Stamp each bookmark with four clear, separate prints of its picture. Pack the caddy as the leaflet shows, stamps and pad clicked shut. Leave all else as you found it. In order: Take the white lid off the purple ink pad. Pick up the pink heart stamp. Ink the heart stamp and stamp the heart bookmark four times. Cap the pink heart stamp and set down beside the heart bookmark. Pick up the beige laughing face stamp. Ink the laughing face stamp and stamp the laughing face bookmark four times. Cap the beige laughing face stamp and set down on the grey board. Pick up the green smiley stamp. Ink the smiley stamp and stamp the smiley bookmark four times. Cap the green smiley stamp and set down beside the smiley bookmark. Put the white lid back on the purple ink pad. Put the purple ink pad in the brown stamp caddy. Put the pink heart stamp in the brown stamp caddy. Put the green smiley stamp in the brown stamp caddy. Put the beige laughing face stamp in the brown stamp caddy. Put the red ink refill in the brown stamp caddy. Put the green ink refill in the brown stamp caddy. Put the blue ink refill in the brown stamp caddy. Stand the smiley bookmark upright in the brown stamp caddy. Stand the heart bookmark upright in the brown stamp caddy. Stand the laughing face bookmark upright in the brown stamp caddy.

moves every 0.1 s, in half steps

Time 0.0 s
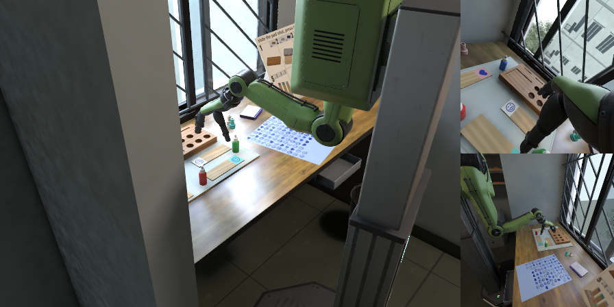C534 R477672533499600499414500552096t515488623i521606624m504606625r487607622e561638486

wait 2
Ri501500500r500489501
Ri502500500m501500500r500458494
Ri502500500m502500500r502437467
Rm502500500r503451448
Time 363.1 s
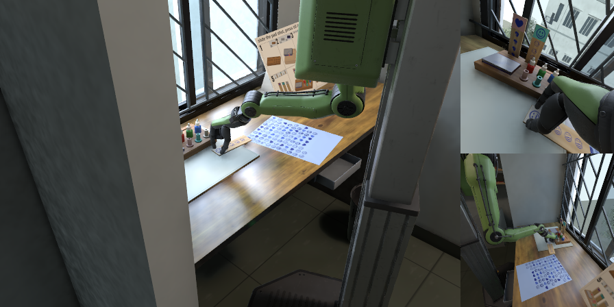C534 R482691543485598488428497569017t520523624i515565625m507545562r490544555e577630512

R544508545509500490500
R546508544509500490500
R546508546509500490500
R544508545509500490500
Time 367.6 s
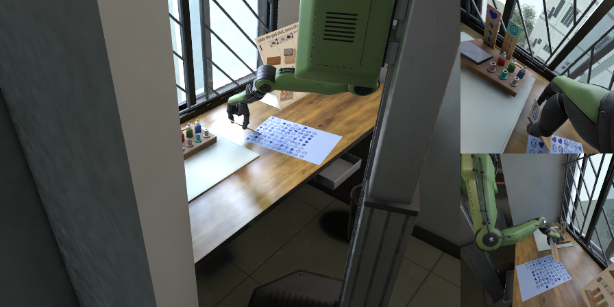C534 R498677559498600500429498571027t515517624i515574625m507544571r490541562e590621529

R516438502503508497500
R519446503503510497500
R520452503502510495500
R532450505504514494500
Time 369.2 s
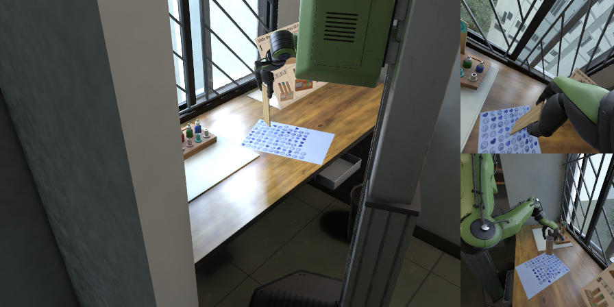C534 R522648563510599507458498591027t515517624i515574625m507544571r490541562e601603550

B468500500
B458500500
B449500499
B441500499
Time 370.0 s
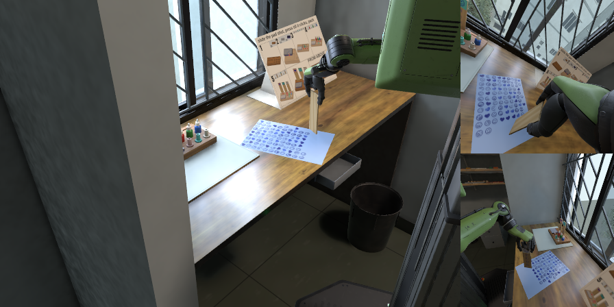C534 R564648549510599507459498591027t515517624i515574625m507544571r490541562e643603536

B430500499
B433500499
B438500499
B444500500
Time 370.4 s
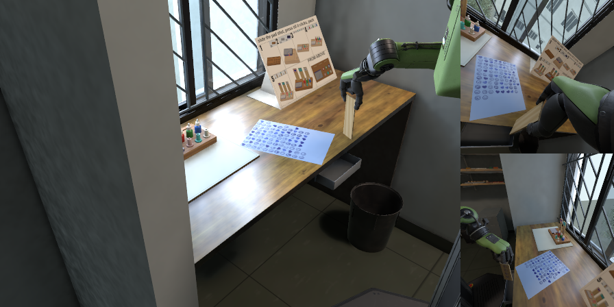C534 R591648540510599507459498591027t515517624i515574625m507544571r490541562e670603527

B452500500
B461500500
B472500499
B483500500
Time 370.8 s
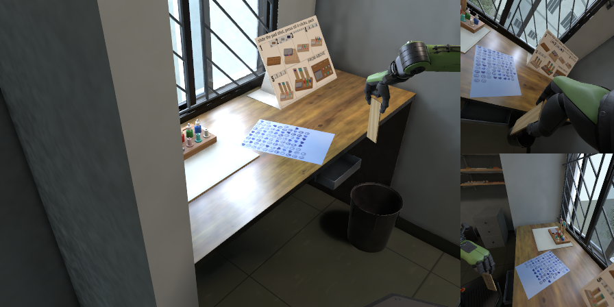C534 R607648535510599507459498591027t515517624i515574625m507544571r490541562e686603521

B494500501
B500500508
B501500519
R497500499 B500500533
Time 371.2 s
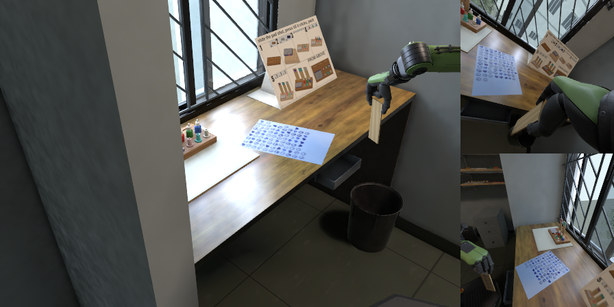C534 R605648534510599507457498590027t515517624i515574625m507544571r490541562e685603522

R499498498500500500500 B500500545
B500500555
R497500499 B500500564
B500500572
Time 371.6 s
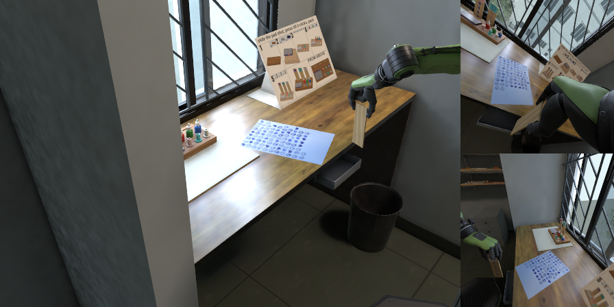C534 R590648526509599508444498583027t515517624i515574625m507544571r490541562e670603526

B500500578
R499500498 B500500581
B500500582
B500500582
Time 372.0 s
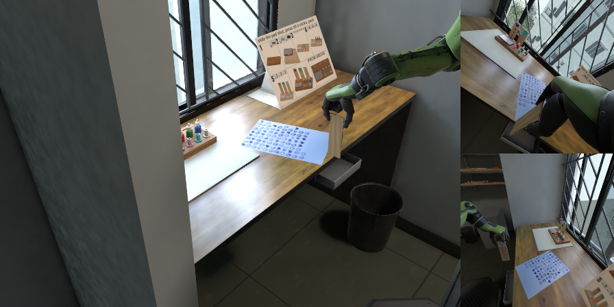C534 R571648512507599510429498570027t515517624i515574625m507544571r490541562e647603527

B500500580
B500500575
B500500568
B500500559
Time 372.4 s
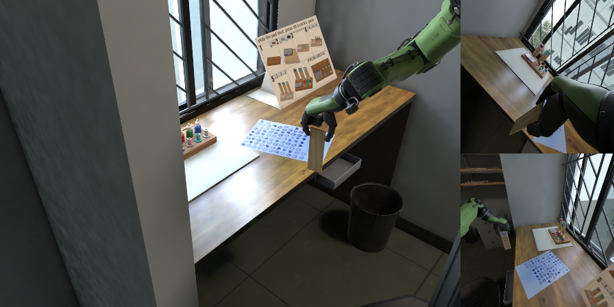C534 R552648490504599511414498551027t515517624i515574625m507544571r490541562e625603525

B500500549
R503500501 B500500538
B500500526
B500500513
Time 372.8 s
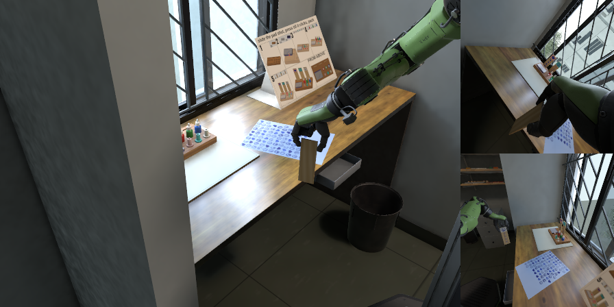C534 R545648479503599512408498540027t515517624i515574625m507544571r490541562e613603521

B505500504
B515500502
R498500501 B530500504
B543500506
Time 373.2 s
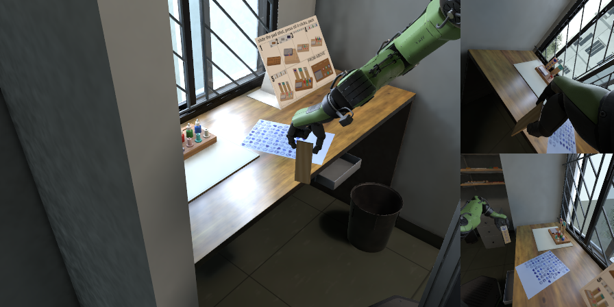C534 R540648476502599512408498539027t515517624i515574625m507544571r490541562e607603519

B554500508
B561501511
B565501512
B565501511
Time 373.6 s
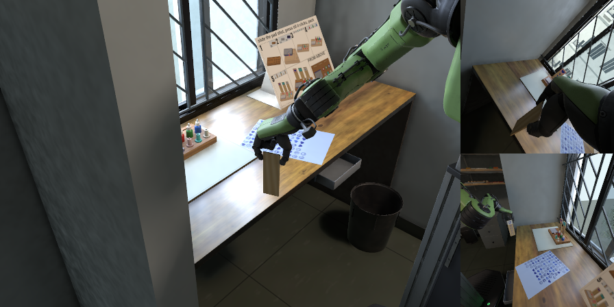C534 R519648464502599512407498537027t515517624i515574625m507544571r490541562e582603508

B561500508
B554500508
B544500507
B531500507
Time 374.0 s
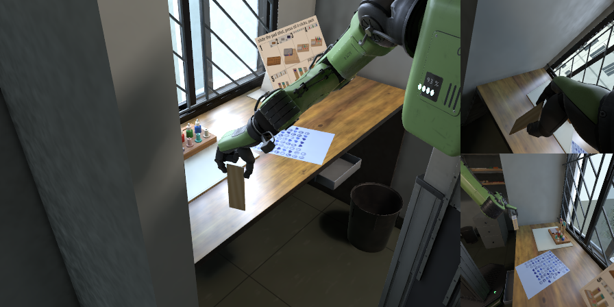C534 R496649451502599512406498535027t515517624i515574625m507544571r490541562e560603497

B517500504
hold
hold
hold
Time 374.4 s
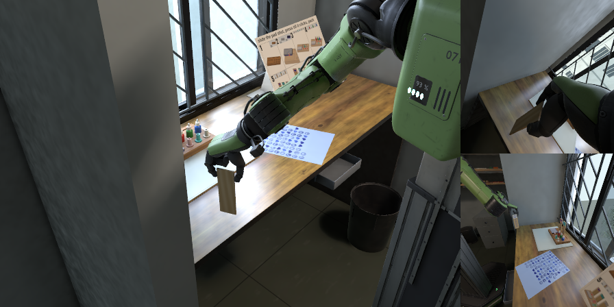C534 R490648447502599512406498534027t515517624i515574625m507544571r490541562e555603495

hold
hold
hold
hold
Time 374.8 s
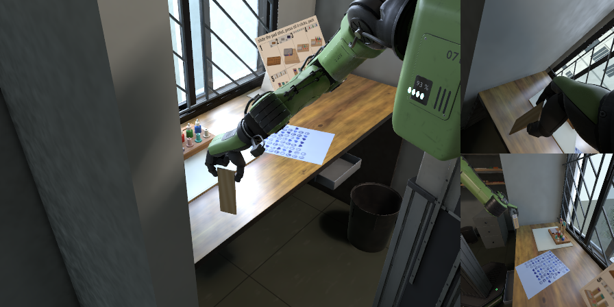C534 R490648447502599512406498534027t515517624i515574625m507544571r490541562e555603495

hold
hold
hold
R493502516507502497500
